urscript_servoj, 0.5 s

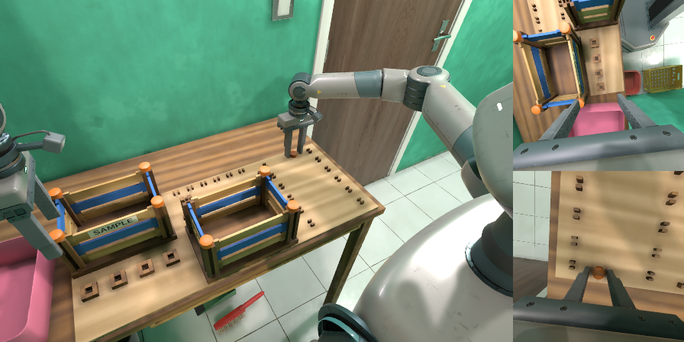R joints 91 38 -100 81 -88 81 49, 697 -271 27, 0 0 -100, 9 100 0, 43. L joints 113 65 -97 100 102 -102 -59, 553 449 238, 0 0 -100, -100 9 0, 90. Torso joints 625. Camera 61 303 713, 62 -40 -68, -54 -84 1
servoj([1.5921, 0.6568, -1.7519, 1.4200, -1.5319, 1.4090, 0.8494]) # right
rq_move(170) # right
servoj([1.9761, 1.1347, -1.6853, 1.7469, 1.7848, -1.7889, -1.0352]) # left
rq_move(75) # left
set_torso([0.625])

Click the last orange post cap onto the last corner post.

servoj([1.5876, 0.6556, -1.7529, 1.4180, -1.5356, 1.4050, 0.8492]) # right
rq_move(250) # right
